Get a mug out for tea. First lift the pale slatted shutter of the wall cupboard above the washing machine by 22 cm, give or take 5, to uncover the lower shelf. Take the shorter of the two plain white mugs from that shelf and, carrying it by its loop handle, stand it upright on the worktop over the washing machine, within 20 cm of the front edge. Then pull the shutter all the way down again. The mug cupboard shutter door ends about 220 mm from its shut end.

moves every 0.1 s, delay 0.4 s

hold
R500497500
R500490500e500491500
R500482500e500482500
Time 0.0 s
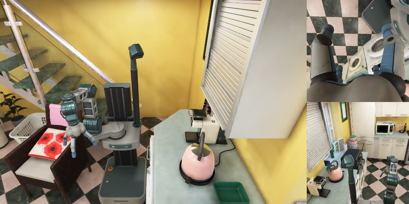C530 R390692446500600500600500501161t500407658i593500658m500593658r407500658e389636516

R500476500e499477500
R500475500e499477500
R500479500e501478500
R500487500e502485500
hold
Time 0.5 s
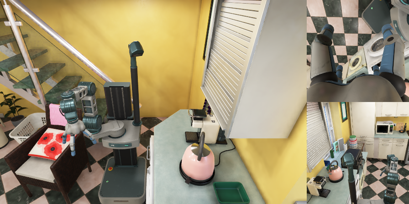C530 R390685446500600500600500501161t500407658i593500658m500593658r407500658e389629516

hold
hold
hold
R506499494498497499500t500504500i496500500m500496500r504500500e494499496
R512498488496494498500t500512500i488500500m500488500r512500500e492499492
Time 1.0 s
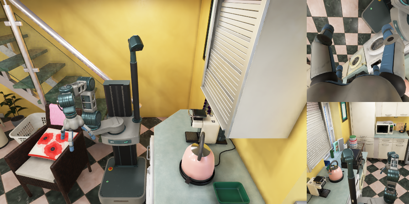C530 R390679446500600500600500501161t500407658i593500658m500593658r407500658e389623516

R519497482494490497500t500512500e495499488
R526496476493487496500t500511499i489500499m500489499r511500499e499500487
R530495473492486496500t500511499i490500499m500490499r510500499e501500487
R531494473491485495500t500512500i489500500m500489500r511500500
R532494474490485495500t500513500i488500500m500488500r512500500
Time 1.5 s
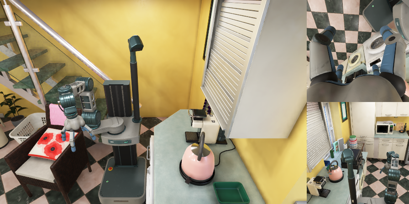C530 R394678441502600495600498509147t500417658i584500658m500584658r416500658e387623513

R533493475490485495500t500513500i488500500m500488500r512500500
R536492476490485495500t500512500i488500500m500488500r512500500
R537491478490485495500t500512500i488500500m500488500r512500500
R538491480490485495500t500510500i488500500m500488500r512500500
R539490482490485495500t500505500i489500500m500489500r511500500
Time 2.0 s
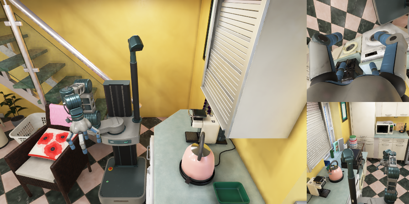C530 R412675427514597481593494537112t500436657i567500657m500567657r433500657e389623506

R540490483490485494500t500503500i495500500m500495500r505500500
R541489485490485494500i499500500m500499500r501500500
R542489487490486494500t500507499i493500499m500493499r507500499
R543489489490486494500t500501500i499500500m500499500r501500500
R544488491489486494500i499500500m500499500r501500500
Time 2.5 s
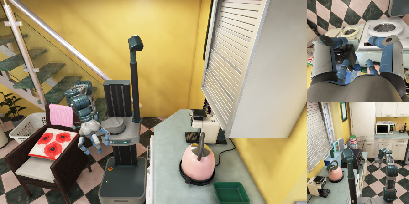C530 R433670416529591471578495562084t500449657i551500658m500551658r449500658e392623499

R544487493489486494500
R544487496489486494500
R545488497489486494500
R546488499489486493500
R546487501489487493500
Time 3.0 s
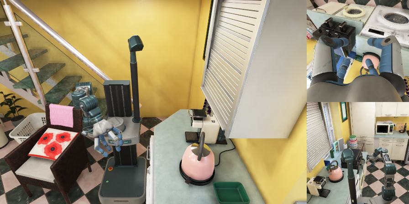C530 R457664410547581465559501581079t500451657i549500657m500549657r451500657e396623494

R546487503489487493500
R547487506489487493500
R547487507489487492500
R547487509489487492500
R547487512489488492500
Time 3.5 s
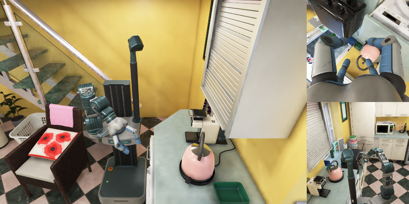C530 R482656410565567464537513592079t500451657i549500657m500549657r451500657e400623490

R546487514488488491500
R545487516488488491500
R545487518489489491500
R545486521489489491500
R545487523488489490500e514505493
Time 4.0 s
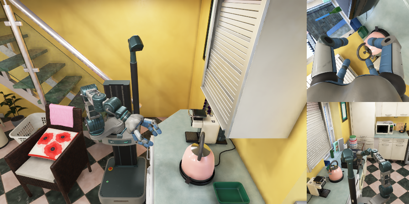C530 R508649416581550469518529594079t500451657i549500657m500549657r451500657e407624486

R543487524488490489500
R541487526489490489500
R541487529489490489500
R540487530489491488500
R538487533489491488500
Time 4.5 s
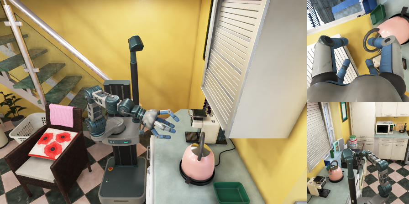C530 R532641427593530479505547588080t500451657i549500657m500549657r451500657e414626482

R536487534490491487500
R534488534490492487500
R529489531491494488500
R522491525493495491500
R514494516496497494500
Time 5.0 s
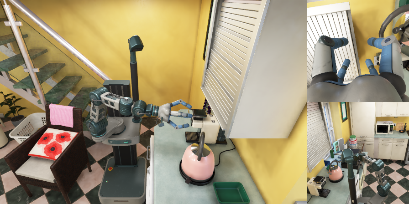C530 R554634445600506492502563578080t500451657i549500657m500549657r451500657e425627479

R507497508498498497500
R502499503
hold
hold
R509499500
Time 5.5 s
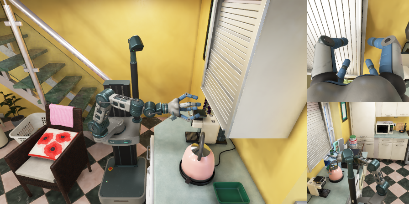C530 R564629456600492500506571571080t500451657i549500657m500549657r451500657e432629478

R520498500
R530498500
R533497500500499500500
R531495500e527511493
R526495500e523512495
R516492500e516506497
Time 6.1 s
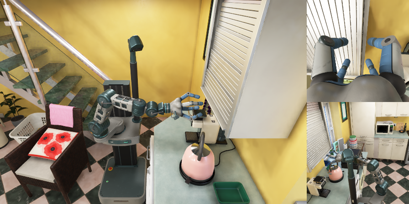C530 R570629456600492501505571571080t500451657i549500657m500549657r451500657e439631476

R508489500
R503486500
R500482500500500499500
R498470501500500498500
R498457501500500496500i497500500m500497500
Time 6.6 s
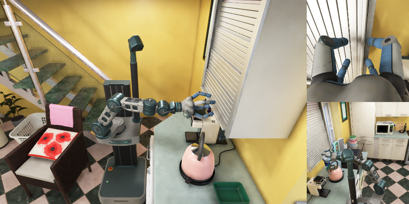C530 R583626457600492502504571571080t500451657i549500657m500549657r451500657e450634474

R498452501i496500500m500495500
R498450501500500497500i495500500
R498449501500500497500i494500499m500493499
R498449501500500496500i493500499
R498449501i492500499m500492499
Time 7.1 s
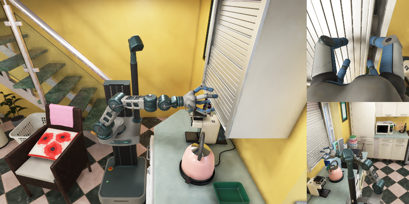C530 R584613456600490502505570571084t500451657i553500658m500553658r451500657e452633473

R498449501500501496500i492500499m500492499
R498451501i491500499m500491499
R498456501500500496500
R499468501i490500499m500490499
R498480500m500490499
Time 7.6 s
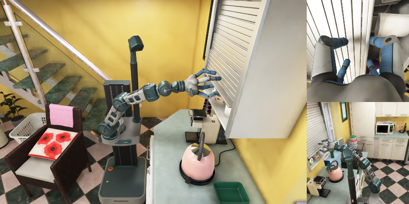C530 R583587456599487502508570571083t500451657i553500658m500553658r451500657e462632472

R499486499i490500499m500489499
R499488499i489500499e517498508
R498492501e510495511
Ri489500498m500489498
R498497500
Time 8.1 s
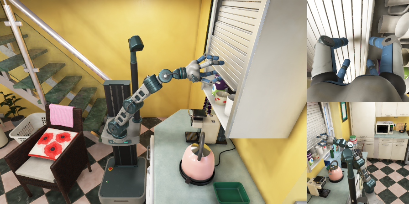C530 R583572456599484502510570571082t500451657i552500658m500552658r451500657e477634470

hold
hold
R496497499e496498504
R489499499e483486520
R480503500t500503500i494500499m500494499r503500500e471480531
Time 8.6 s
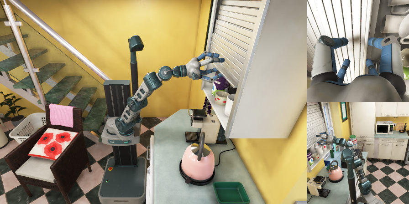C530 R583570457599483502510570571079t500451657i549500657m500549658r451500657e479633472

R476512502504503501500t500505500i499500500m500499500r505500500e467480542
R480523502510505503500t500505500i502500500m500502500e469484548
R492533503514506505500t500505500r505500500
R498535504516508506500t500504500r505500500
R502535503517508506500t500503499i493500499m500493499r506500499
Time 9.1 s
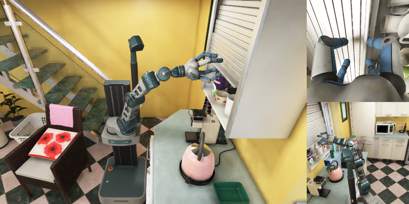C530 R578570456598482502511569571074t500452657i545500657m500545657r452500657e469626484

R508535504517508506500t500501500i500500501m500500501r501500500
R521535504516508506500t500501500i496500500m500496500r501500500
R533535505515508506500i496500501m500496501
R540531504513507505500
R543526503511505504500t500506499i491500498m500491498r510500498
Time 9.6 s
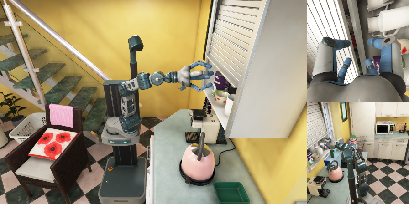C530 R575587458599491486516549586067t500459657i545500657m500545657r459500657e461623505

R537519502508504503500t500500501i499500500m500499500r500500501
R527513502505503502500t500499500r498500500
R514507502i502500501
R505502500501501500500r498500500
Rt500499500
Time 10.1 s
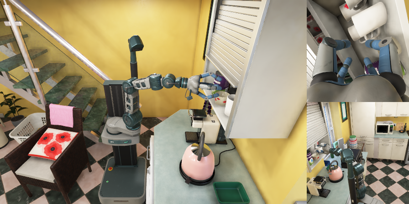C530 R593603459597505474523529593057t500462657i539500657m500538657r463500657e472623508

hold
hold
R505500498500499500500
R512500496500498500500
R517500493500498500500
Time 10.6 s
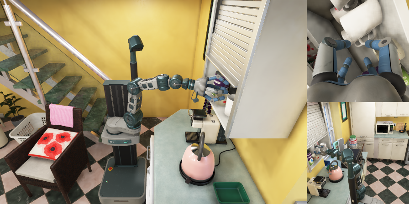C530 R599606460596507472525526593062t500460657i540500658m500540658r460500657e475624508

R517500493500498500500
R515500495500498500500
R514501496
R514500496
R513499496
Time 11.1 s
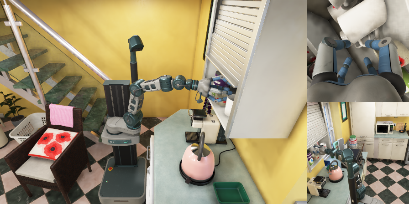C530 R605606458597507475523526594062t500460657i540500658m500540658r460500657e481625503

R512497496
R511495497
R505496499498498499500
R498498501496495498500
R490498502494492498500
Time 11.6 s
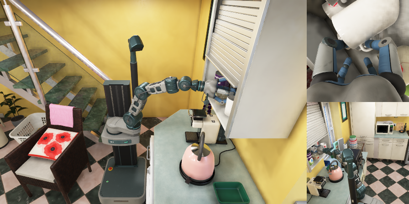C530 R613606456597507476521526594062t500460657i540500658m500540658r460500657e489629499

R487499502492489498500
R485501503490487497500
R483502503489486496500
R482502504489485495500
R482502503490485495500
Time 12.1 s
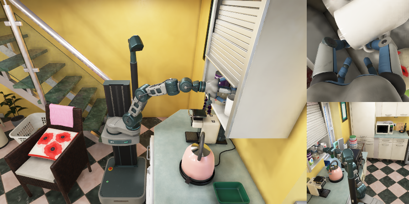C530 R611605456599503486512533593062t500459657i541500658m500541658r460500657e488629494

R482503502490485494500
R481502501490485493500i499500499
R481503500490485493500
R481503498491485493500
R481503497491485492500
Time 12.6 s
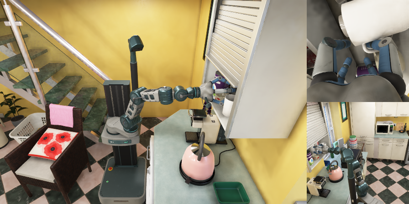C530 R602606459599494511493551586062t500459657i541500658m500541658r460500657e482630483

R482503496492486492500i499500500
R486503497494489493500
R490502499496492495500
R494501500498495497500
hold
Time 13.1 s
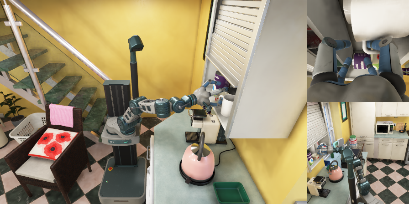C530 R593607458592485537481566573062t500459657i541500657m500541658r460500657e483639464

hold
R499500501
hold
hold
hold
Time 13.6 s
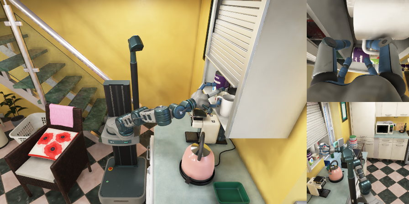C530 R590607458588483545478569569062t500459657i540500657m500541658r460500657e486647456

hold
R498503497499503500500
R494507495499507502500
R489505495498511504500e472464530
R487502495498513506500e470468532
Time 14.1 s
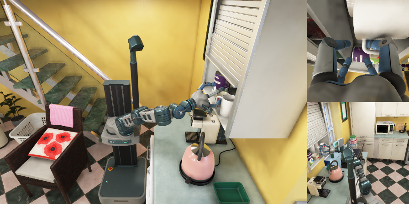C530 R589607458588483545478569569062t500459657i540500657m500541658r460500657e486646457

R488501493499516507500
R490502495499518507500t500505500i495500500m500494500r505500500
R493504500500518507500t500511500i489500500m500488500r511500500
R494506502500518507500t500511500i489500500r511500500
R496507505501518507500t500505498i491500497m500491497r509500497
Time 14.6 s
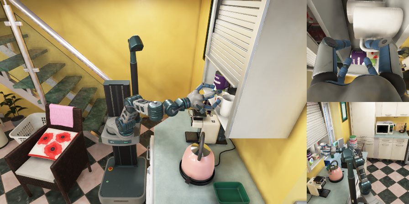C530 R585609454596490527488570571062t500459657i540500657m500541658r460500657e472630473

R497507508501519507500t500503500i497500500m500497500r503500500
R498508509500519507500t500506498i491500497m500490496r509500497
R498508508500519507500t500501501i500500501m500501501r500500501
R498508507500518506500t500504498i492500497m500491497r508500497
R498507507500516505500t500497502i504500502m500504502r496500502
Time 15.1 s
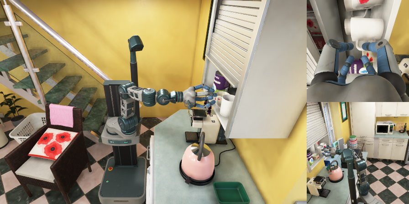C530 R582613454600501494504569572039t500470656i528500656m500528656r472500656e462623498

R499505506501513504500t500498501
R499503504501510503500
hold
hold
hold
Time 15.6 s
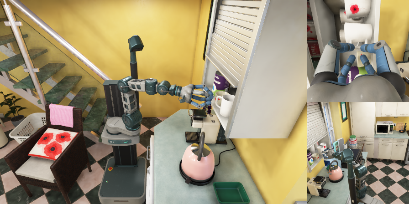C530 R580617457593510466518570569035t500472657i526500656m500525656r474500656e459623515

hold
R507501498
R512502495
R515502494
R513501495t500504500i495500500m500496500r505500500
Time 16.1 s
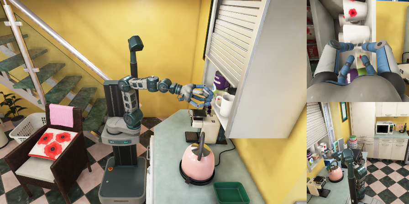C530 R580617458592512462520570569037t500472657i528500657m500528657r472500657e459623518

R511501495
R509501495t500504500i495500500m500496500r505500500
R506501497t500504500i495500500m500496500r505500500
Rt500504500i495500500m500496500r505500500
Rt500504500i495500500m500496500r505500500
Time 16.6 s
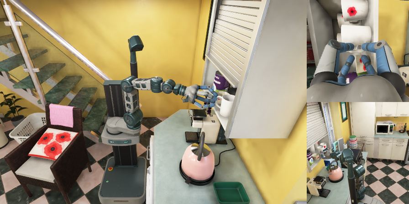C530 R587618455592512462519570569032t500474657i525500657m500525657r475500657e465623514

Rt500504500i495500500m500496500r505500500
Rt500504500i500500499m500496500r501500500
Rt500504500i501500499m500498500
Rt500503498i491500496m500493497r509500496
Rt500511493i478500489m500481489r522500488
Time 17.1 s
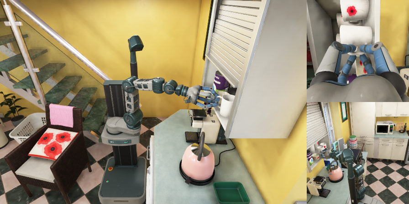C530 R589619454592512462520570569021t500480657i519500658m500520657r480500658e466623513

Rt500519489i469500482m500470481r532500480
Rt500520488i468500480m500469479r533500478
Rm500470480
Rt500518489i470500480
R499498500
hold
